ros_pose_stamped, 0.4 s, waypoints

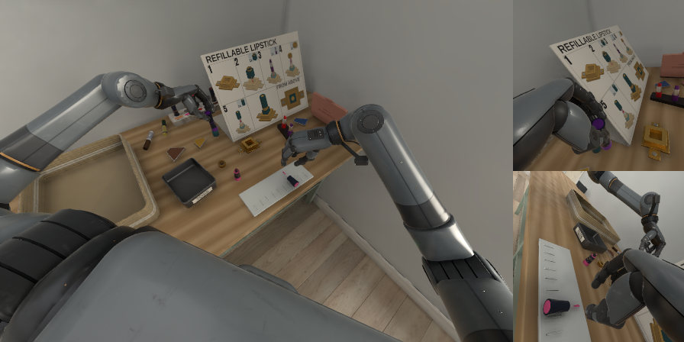R 472 51 75, 0 29 -96, -34 90 27, 14, tips 17 25 123, 25 67 125, 6 44 75, -13 40 67. L 509 354 146, 25 -42 -87, -97 -17 -19, 14, tips 17 -31 123, 25 -61 124, 6 -62 125, -14 -43 57. Base. Head 22 54. Camera 118 27 491, 55 22 -81, 37 -93 0
right_pose: {position: {x: 0.4725, y: 0.0506, z: 0.0751}, orientation: {x: -0.172, y: 0.974, z: 0.143, w: 0.027}}
right_gripper: {position: 0.0138}
right_thumb: {thumb_x: 0.0169, thumb_y: 0.0252, thumb_z: 0.1232}
right_index: {index_x: 0.0254, index_y: 0.0674, index_z: 0.1251}
right_middle: {middle_x: 0.0056, middle_y: 0.0436, middle_z: 0.0749}
right_ring: {ring_x: -0.0131, ring_y: 0.0403, ring_z: 0.0667}
left_pose: {position: {x: 0.5091, y: 0.3541, z: 0.1461}, orientation: {x: 0.726, y: -0.639, z: 0.242, w: 0.080}}
left_gripper: {position: 0.0139}
left_thumb: {thumb_x: 0.0167, thumb_y: -0.0315, thumb_z: 0.1231}
left_index: {index_x: 0.0248, index_y: -0.0613, index_z: 0.1242}
left_middle: {middle_x: 0.0056, middle_y: -0.0624, middle_z: 0.1251}
left_ring: {ring_x: -0.0136, ring_y: -0.0430, ring_z: 0.0566}
base: {forward: 0.0000, left: 0.0000, turn_left: 0.000}
head: {pan: 0.377, tilt: 0.943}

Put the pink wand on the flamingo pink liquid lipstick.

right_pose: {position: {x: 0.4472, y: 0.0280, z: 0.0636}, orientation: {x: -0.319, y: 0.915, z: 0.169, w: 0.177}}
right_gripper: {position: 0.0133}
right_thumb: {thumb_x: 0.0170, thumb_y: 0.0250, thumb_z: 0.1232}
right_index: {index_x: 0.0253, index_y: 0.0672, index_z: 0.1251}
right_middle: {middle_x: 0.0056, middle_y: 0.0436, middle_z: 0.0741}
right_ring: {ring_x: -0.0133, ring_y: 0.0403, ring_z: 0.0663}
left_pose: {position: {x: 0.5884, y: 0.4342, z: 0.1445}, orientation: {x: 0.793, y: -0.541, z: 0.279, w: 0.031}}
left_gripper: {position: 0.0000}
left_thumb: {thumb_x: 0.0176, thumb_y: -0.0470, thumb_z: 0.1182}
left_index: {index_x: 0.0248, index_y: -0.0553, index_z: 0.1224}
left_middle: {middle_x: 0.0056, middle_y: -0.0530, middle_z: 0.1212}
left_ring: {ring_x: -0.0135, ring_y: -0.0431, ring_z: 0.0566}
head: {pan: 0.378, tilt: 0.943}
